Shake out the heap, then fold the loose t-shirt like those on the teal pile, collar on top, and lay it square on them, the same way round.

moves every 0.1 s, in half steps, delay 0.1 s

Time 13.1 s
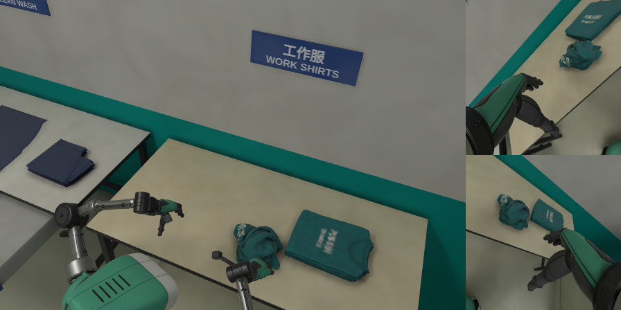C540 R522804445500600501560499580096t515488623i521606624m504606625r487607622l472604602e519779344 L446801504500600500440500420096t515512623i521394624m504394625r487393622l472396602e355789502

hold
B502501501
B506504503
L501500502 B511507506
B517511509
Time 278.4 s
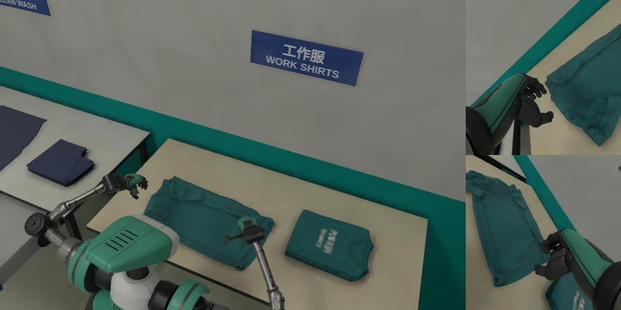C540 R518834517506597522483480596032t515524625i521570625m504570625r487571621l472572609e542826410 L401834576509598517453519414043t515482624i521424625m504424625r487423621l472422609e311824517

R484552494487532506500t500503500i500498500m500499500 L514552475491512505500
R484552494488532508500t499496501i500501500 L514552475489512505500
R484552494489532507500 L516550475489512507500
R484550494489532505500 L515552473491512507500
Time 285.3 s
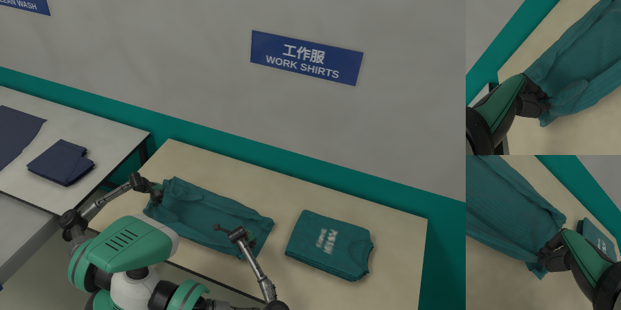C540 R517865526497600494544507590000t514541624i522550626m505551626r487547622l472549609e542839432 L419851579496600494444492417000t516463625i522447626m504449627r487453622l473451609e336840537

R513500523495504504500 L527508546495496504500
R513508523495504504500 L528524548495496504500
R515510525495504504500 L526528549495496504500
R515508525492502502500 L526528549495496504500
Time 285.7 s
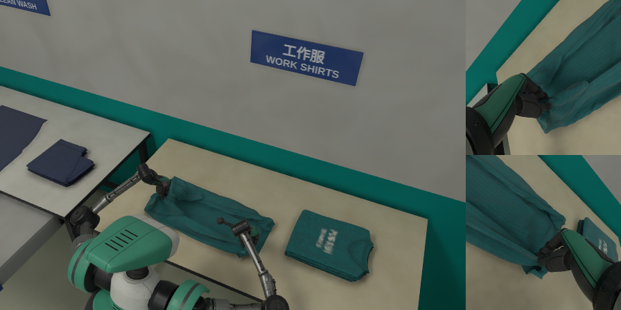C540 R520865530494599489546512588000t514541624i522550626m505551626r487547622l472549609e541840438 L425851589493599489446487417000t516463625i522448626m504449627r487453622l473451609e347840542

R515508523492502502500 L528528548495496504500
R512512522495504504500 L527530545497498503500
R512518522495504504500 L524536541497498503500
R512520522495504504500 L521540538497498503500
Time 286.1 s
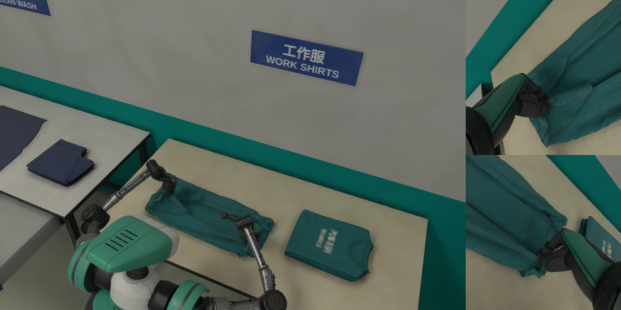C540 R523867535491598484547518586000t514541624i522551626m505551626r487547622l472549609e540841444 L431857599491598484448482416000t516463625i522448626m504449626r487453622l473451609e357840545

R512520522 L521540538497498503500
R512520522496502501500 L521540538497498503500
R512520520494504502500 L521538538497498503500
R508514514 L514526527
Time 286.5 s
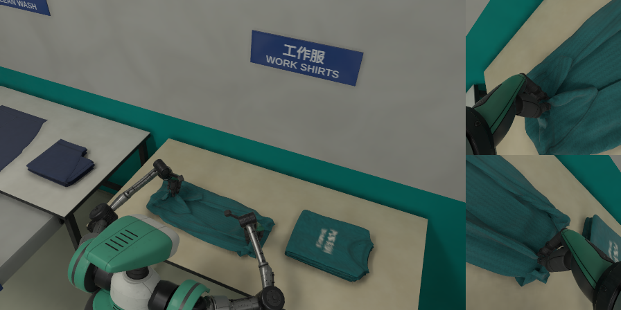C540 R526872540489598481549522585000t514541624i522551626m505551626r487547622l472549609e538842448 L435866607488597480450477416000t516463625i522447626m504449626r487453622l473451609e366841546

L505512511
R498500501500500500500
hold
R499500498
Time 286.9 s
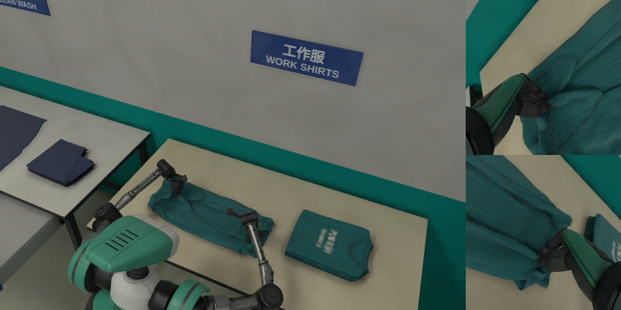C540 R527874542488597479550524583000t514541624i522551626m505551626r487547622l472549609e537843450 L437870610488597479450476417000t516462625i522447626m504449626r487453622l473451609e370841546

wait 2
L500498500
Ri496474486 Lt505455474
R500500500t505533482i497482491m499493495r500505501l499505501 L499502498t503465482i498519491m501509494r500495501l498496501
R501502502t502506496i499502499m498509499r499518502l498516502 L499508498t500491495i499497499m500492499r499482502l497487502
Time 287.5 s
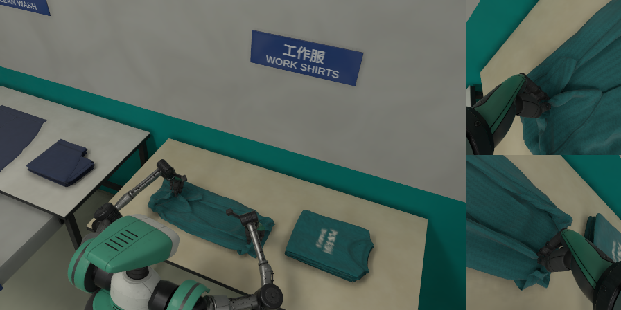C540 R527874542488597479550524583000t514541624i522551626m505551626r487547622l472549609e537843450 L437870610488597480450476416000t516462625i522447626m504449626r487453622l473451609e369841546

R501504502t501481500i500520500m499522501r500525500l499523501 L497512497t499515499i500483500m500480499r500475500l499475500
R501504502t501475501i499524500m500518500r500519500l501519499 L497510497t499522500i501479500r500481500
R501502504t501474501i499522499m500516500r501509498 L499506498t499524500i501480498m500483499r501492498l502488499
R501498504t500489500i499509499m500506499r501506499l501507499 L500500500t500511500i500491499m500491500r501495499l502493499
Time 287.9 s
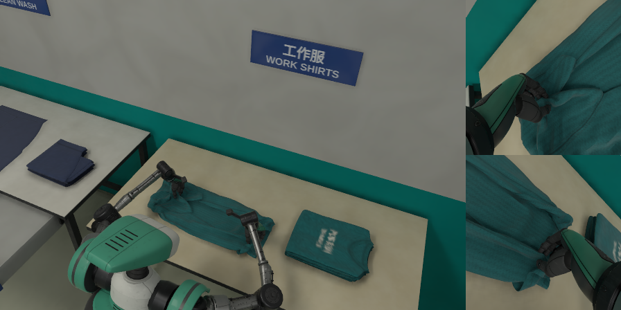C540 R527875542488597479550524583025t515528624i522567626m504569626r487570622l471570611e537843450 L437872610488597480451476416025t515472624i521433626m504433625r487430623l471429610e369842546

R503496503t500498500i499501500 L501498502t500502500i500498499m500496500
R503496503r500503500 L501496502
R501496504i500499500 L502496501i500501500
R501494504 L501496502t500499500
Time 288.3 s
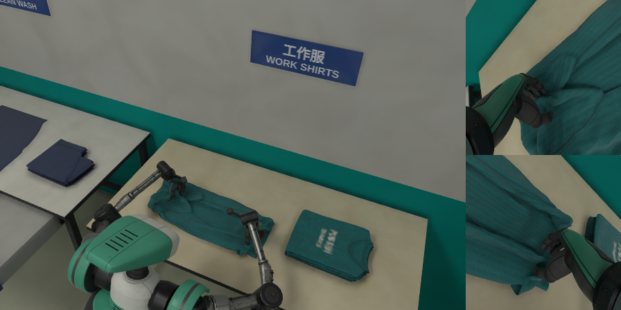C540 R527874543488597479550524583043t515518624i521576626m504575625r488575621l472577610e537843451 L437872610488597480450476416043t515483624i521424625m504425625r488425622l473422609e369842546

R503478503502498499500 L501480504502500499500e499486504
R504458505505496496500 L504460507505500496500e497480505
R502446506509496495500 L504448507509500495500
R501442504509494495500 L502446506509500495500
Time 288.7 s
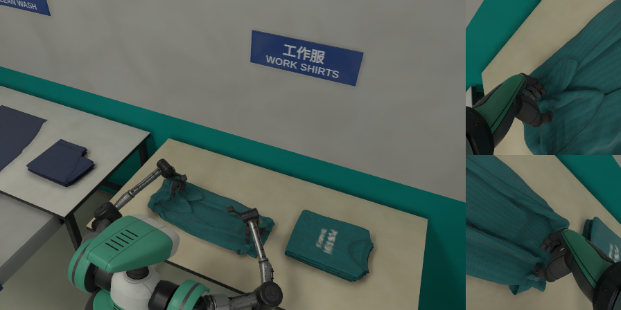C540 R528870544489598481549522584042t515518624i521575625m504575625r488575621l472577610e537842452 L438868611489598481450478416042t515482624i521425625m504425625r488425622l473422609e369839547

R490438501511490495500e507476494 L479442506511502493500
R476432496515484496500 L452434507512508491500
R467428493517480495500 L433430506513510488500
R464428491517478495500 L429432505515510488500
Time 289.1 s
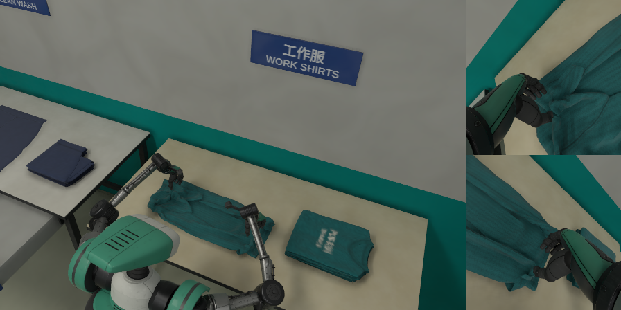C540 R526857545494599489543513589042t515518624i521575625m504575625r488575621l472577610e538837451 L434855613493599489447488416042t515482624i521425625m504425625r488425622l473422609e364836547

R467428493519478495500 L431432504516510489500
R469430492519478495500 L431432504514510490500
R469430492517478495500 L431430504514508490500
R467430493517478495500 L431432506516508489500
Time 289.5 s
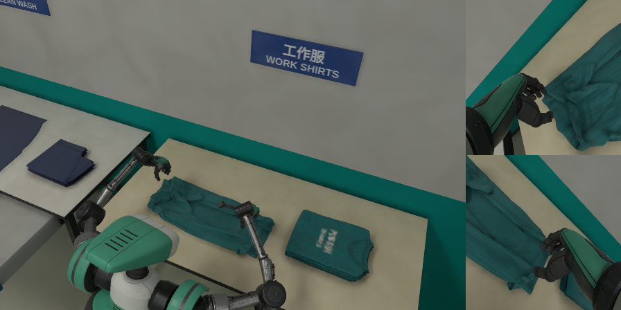C540 R519842544499600502528498596042t515518624i521575625m504575625r488575621l472577610e539834449 L419841615501600501441502419042t515482624i521425625m504425625r488425622l473422609e351835544

R467430493517478495500 L431432506516510489500
R469430492517480495500 L433434506513510488500
R478452494512486497500 L453454503508506492500
L480480501503502497500
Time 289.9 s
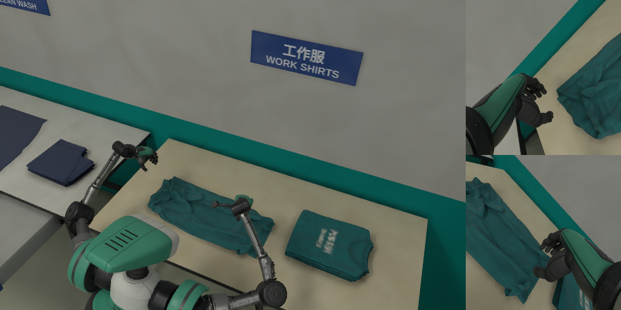C540 R512827543502599515512485598042t515518624i521575625m504575625r488575621l472577610e540832449 L405827617510599512436516424042t515482624i521425625m504425625r488425622l473422609e341832541

R500498500
hold
hold
B503498500
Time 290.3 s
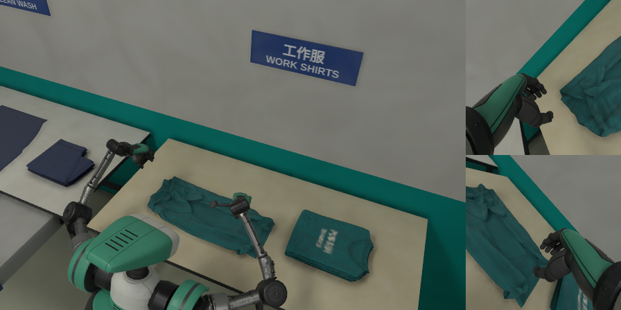C540 R511825543502599517510483598042t515518624i521575625m504575625r488575621l472577610e540831450 L403824617512598513436518425042t515482624i521425625m504425625r488425622l473422609e340832541

L499500498 B508494501
B515488501
B521483501
B527479501
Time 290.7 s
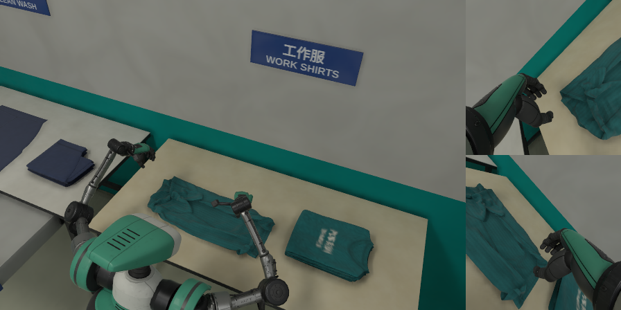C540 R514824544502599517509483598042t515518624i521575625m504575625r488575621l472577610e543831452 L405824618512598513436518425042t515482624i521425625m504425625r488425622l473422609e343832542

B531476502
B533474503
B534474503
B534474502
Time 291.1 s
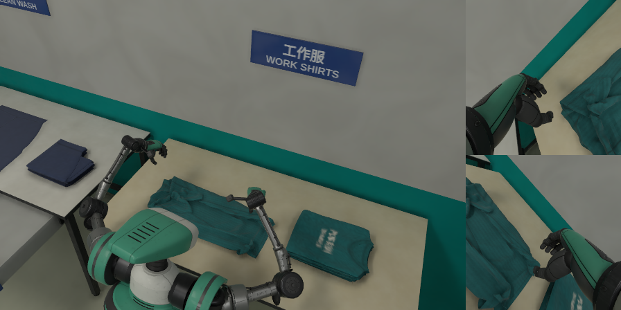C540 R528824552502599517509483598042t515518624i521575625m504575625r488575621l472577610e558831459 L419824626511598513437517425042t515482624i521425625m504425625r488425622l473422609e357832549

B532475502
B529478502
B524482501
B518486501
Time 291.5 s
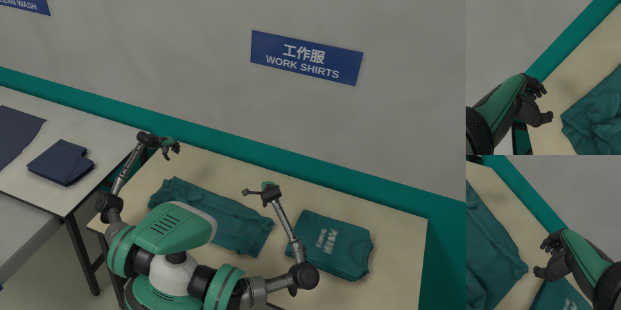C540 R543825561501599517508483598042t515518624i521575625m504575625r488575621l472577610e573831468 L434824633511599513437517424042t515482624i521425625m504425625r488425622l473422609e371832556

B511491501
R495496497502500499500
hold
hold
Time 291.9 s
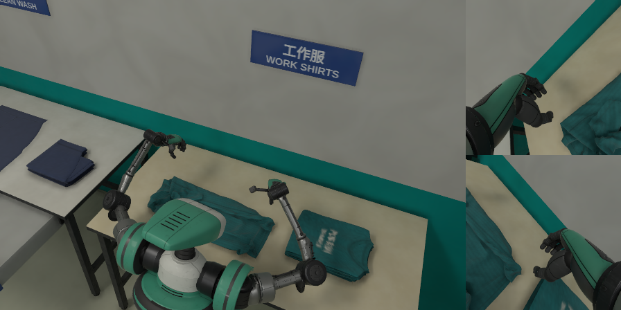C540 R549825564501599517508483598042t515518624i521575625m504575625r488575621l472577610e579831471 L439824636511599513437517424042t515482624i521425625m504425625r488425622l473422609e377832559

hold
hold
R496506486498492499500t500497500i500503500m500503500r500504500l500504500 L535504482501510502500t500504500i500496500m500496500r500495500l500496500
R486510471497484497500t500494500i500506500m500506500r500507500l500507500 L565508464501518504500t500506500i500494500m500494500r500493500l500495500
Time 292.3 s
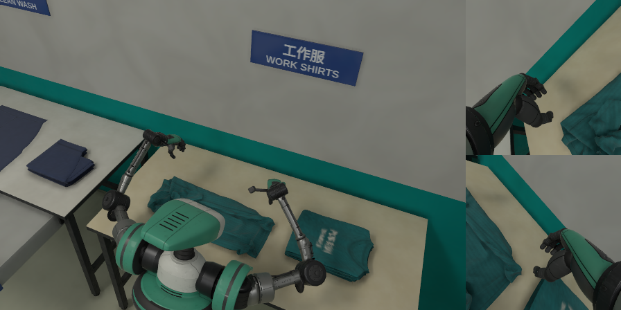C540 R548824564501598517508482598042t515518624i521575625m504575625r488575621l472577610e579831471 L439824636511598513437517424042t515482624i521425625m504425625r488425622l473422609e377832559

R484514463497480497500 L579512456500522506500l500495500
R486514464495478497500r500503500 L579512456499522504500
R486514464495478497500 L580512457501522504500
R484516465495480497500 L580512457501522504500
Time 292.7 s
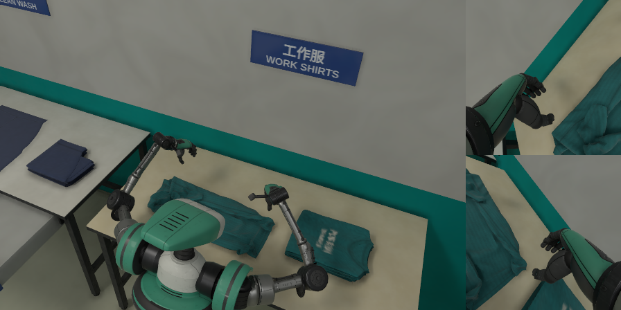C540 R546827557502599515495485599053t515513624i521581625m504581625r488582621l472584610e580833466 L453826628510599512426515434053t515487624i521419625m504419625r488418622l473416609e382834561

R484514465495480497500 L579510456499522504500
R484514465496480499500 L579510456499522504500
R485514467496480499500 L578512458501522504500
R485514467495480497500 L578512458501522504500e540498510
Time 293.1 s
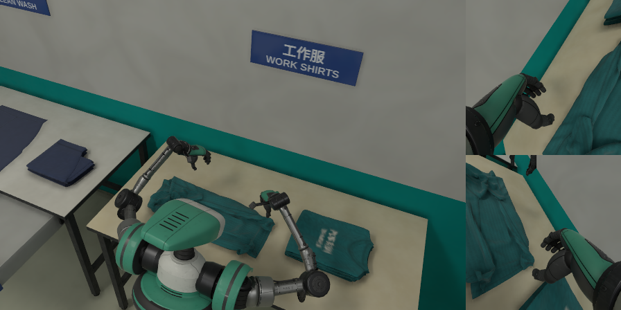C540 R542830550502599512480488597054t515512624i521581625m504581625r488582621l472584610e581834460 L470829618508599511416513447054t515487624i521419625m504419625r488418622l473416609e390835563

R484514465495478497500 L579510456499522504500
R484514465495478497500 L579510456499522504500
R486514464495480497500 L579512456501524504500
R486514464495480497500 L578512458501522504500
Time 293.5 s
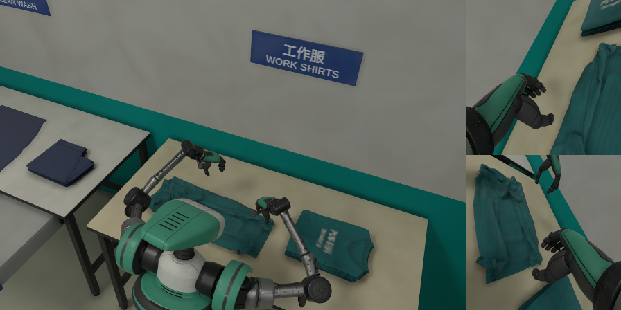C540 R539834542502600510464492593054t515512624i521581625m504581625r488582621l472584610e582835455 L487832609506599510408510461054t515487624i521419625m504419625r488418622l473416609e400835565

R484514465495480497500 L578512458501522504500
R485516467495480497500 L578512458501522504500
R489518476496482499500 L572518460501522504500
R494520487496484501500 L566524461501520502500
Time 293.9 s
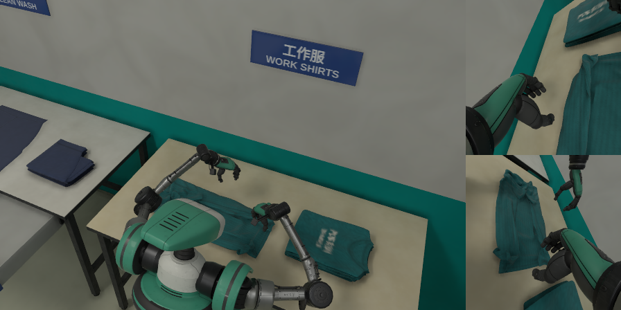C540 R535837535503600507451496587054t515512624i521581625m504581625r488582621l472584610e582835450 L503834600505599509403507477054t515487624i521419625m504419625r488418622l473416609e413834566

R496522493496484501500 L564526462501518502500
R496522493496484501500 L565526464501518502500
R496522493496484501500 L565526464500518500500
R498522492496484501500 L564528462500518500500e543500490
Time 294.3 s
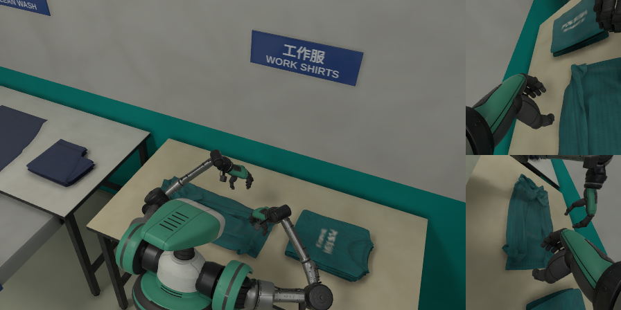C540 R534842533502600504441498581054t515512624i521581625m504581625r488582621l472584610e582836448 L517840592504600509400504491054t515487624i521419625m504419625r488418622l473416609e423835565

R496522493496484501500 L564528462501518502500
R496522493496484501500 L565526464501518502500
R496524493498484501500 L564526462500520500500
R495524491499484502500 L564524462500520500500
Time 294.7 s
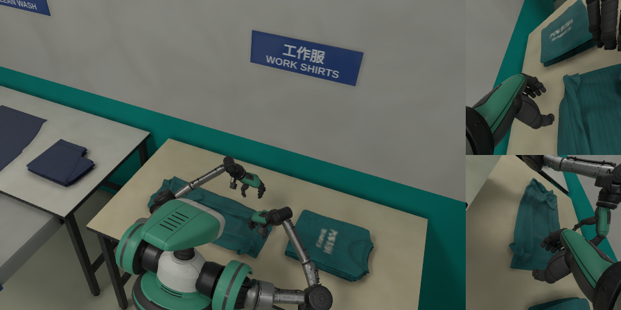C540 R534846531501600502432499573054t515512624i521581625m504581625r488582621l472584610e582838447 L531846584503600508400503505054t515487624i521419625m504419625r488418622l473416609e433835562

R495522491496486501500 L564526462501518502500
R498524492496486501500 L563528464501516502500
R499540496498488501500e501504487 L552542471498512501500e540498479
R499556498 L542556480496508501500e525498487
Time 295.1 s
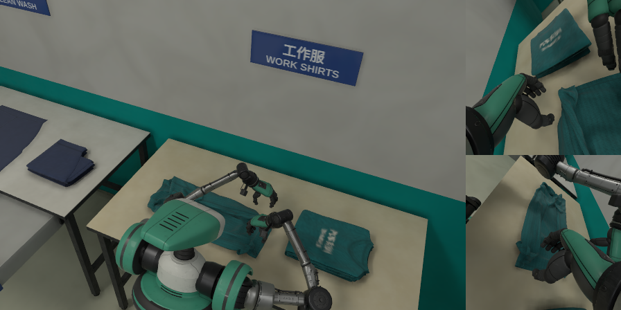C540 R533852529500600500424500565054t515512624i521581625m504581625r488582621l472584610e581840447 L545852576503600508402502519054t515487624i521419625m504419625r488418622l473416609e445834557

R498562501500496500500 L535564484496506501500e520496490
R498558501500496500500 L533558485e520494488
R499536498 L521534492498502501500e511496489
L507512496e505498496
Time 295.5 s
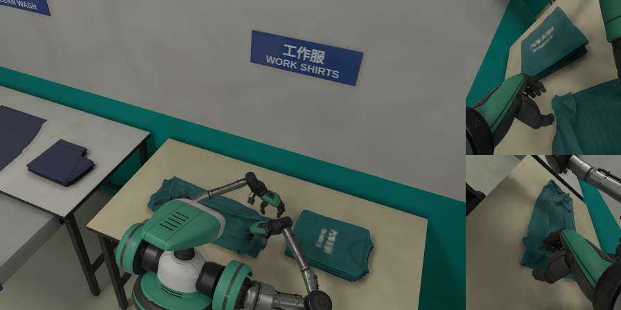C540 R533864529500600499421500562054t515512624i521581625m504581625r488582621l472584610e581841443 L553864571502600505403501523054t515487624i521419625m504419625r488418622l473416609e451833554

Le498500501
hold
hold
R500500500
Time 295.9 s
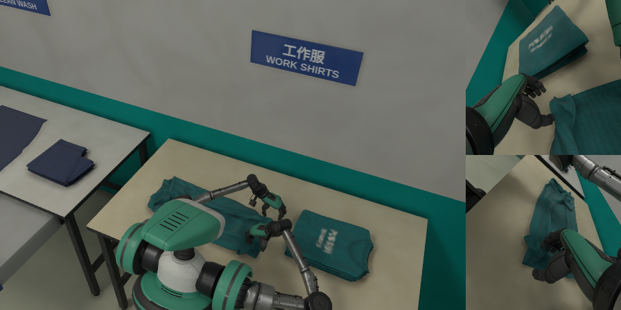C540 R533866529500600500421500562054t515512624i521581625m504581625r488582621l472584610e581841442 L554866571502600505403501524054t515487624i521419625m504419625r488418622l473416609e452832553

R500506500500498500500 L499506498
R500518500 L499518498500502500500e495500504
R500528500500496500500 L499528496e493498504
R500530500 L499530496498502501500e495498504
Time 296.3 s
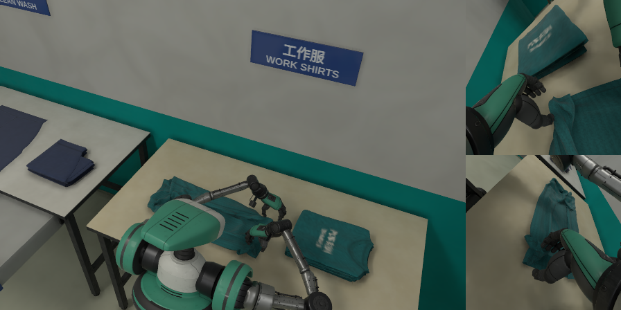C540 R533868529500600499421500561054t515512624i521581625m504581625r488582621l472584610e581842442 L554868570502600504403501525054t515487624i521419625m504419625r488418622l473416609e451833553

R499530502 L498530494498504501500e497498503
R498532501500496500500 L499532496498504501500e497498503
R500524500 L499524498e499496502
R500516500 L499516498e498498501
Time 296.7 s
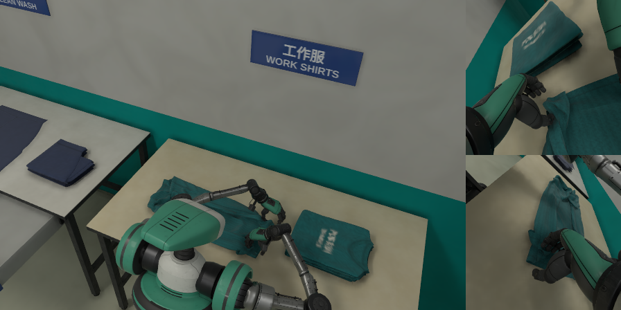C540 R533874529500600499419501559054t515512624i521581625m504581625r488582621l472584610e580844441 L554874570501600503404501527054t515488624i521419625m504419625r488418622l473416609e450832554

R500510500 L499510498e498498501
R500510500 L499510498e498496501
R500510500 L498510501e499496502
R500510500 L499512502e499498502
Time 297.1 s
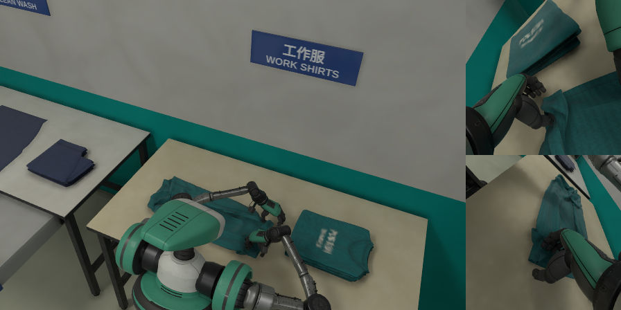C540 R533877529500600500419500558054t515512624i521581625m504581625r488582621l472584610e580844440 L554877569502600503404501527055t514488624i521419625m504419625r488418622l473416609e450831554

R500510500 L501512502e499500502
Lt501500501
hold
Ri500501501 Lt502499501
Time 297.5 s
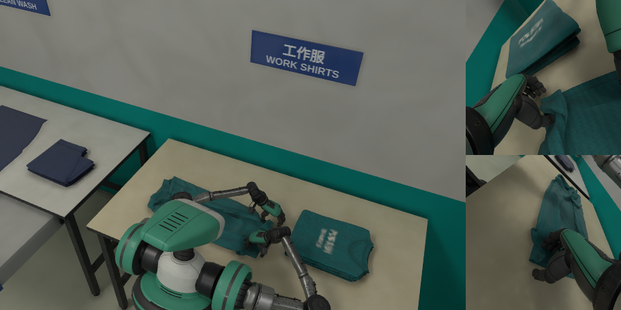C540 R533878529500600500419500559053t515512624i521581625m504581625r488582621l472584610e580844440 L554878569501600503404500527055t514488624i521419625m504419625r488418622l473416609e450830554

Rm500501500
Rt500506500i500495500m500495500r500495500l500496500 L499512502501500502500t501495500i500505500m500505500r500505500l500505500
Rt500505500 L501512502502500508500
Rt500505500i500495500m500495500r500495500 L502510501504500507500i500505500m500505500r500505500l500505500
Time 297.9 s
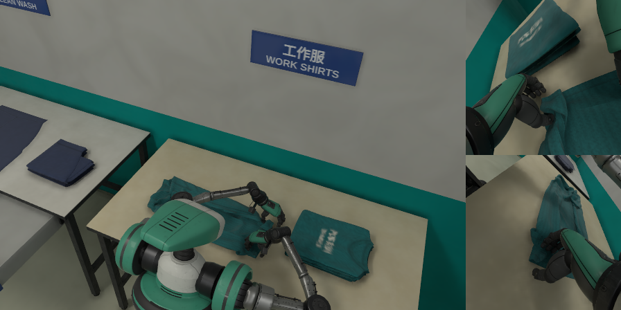C540 R533878530500600500419499558049t515515625i521579625m504579625r488579621l472582610e580844440 L554878569499600504404498527050t514487625i521421625m504422625r488421622l473419609e451830554

Rt500504500i500495500m500495500r500495500l500497500 Lt501495500i500504500m500505500r500505500l500505500
Rt500504500m500495500r500495500l500497500 Li500505500m500505500r500505500l500505500
Rt500504500i500495500m500495500r500495500l500497500 L500508500i500504500m500505500r500505500l500505500
Rt500504500i500495500m500495500r500495500l500497500 Lt501495500i500504500m500505500r500505500l500505500
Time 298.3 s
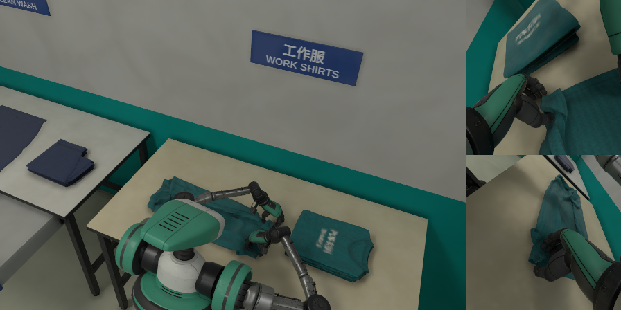C540 R532878530500600500419499558041t515520625i521577625m504575625r488573621l472578610e580845440 L554878570496600506404495527042t514485625i521427625m504428625r488427622l473425609e453829553

Rt500504500i500495500m500495500r500495500l500496500 Lt501494500i500504500m500505500r500505500l500505500
Rt500504500i500495500m500494500r500495500 Li500504500m500505500r500505500l500505500
Rt500504500i500495500m500494500r500495500l500496500 Lt501493500i500504500m500505500r500505500l500505500
Rt500505500i500495500m500494500r500495500l500495500 Lt501493500i500504500m500505500r500505500l500505500
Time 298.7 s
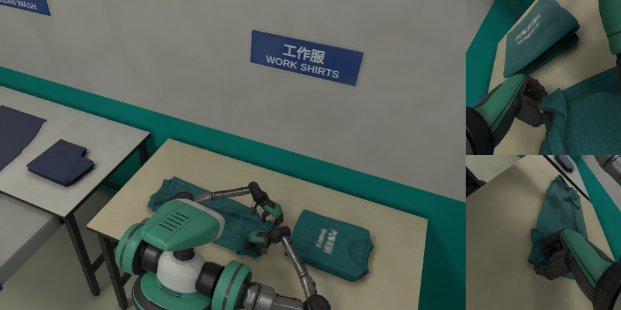C540 R532878530500600501419499558032t515525625i521573625m504570626r488567621l472574610e580844440 L554878569497600506404495527035t514482625i521432625m504434625r488433622l473431609e452829553

Rt500505500i500494500m500493499r500495500 Lt501493500i500504500m500505500r500505500l500505500
Rt500505500m500493499r500495500l501494500 Lt502492500i500504500m500505500r500505500l500505500
Rt500504500i501494500m500493499r500495500l501494500 Lt502492499i500504500m500505500r500505500l500505500
Rt499505500i501494500m500494500r500495500l500494500 Lt502491499i500504500m500505500r500505500l500505500
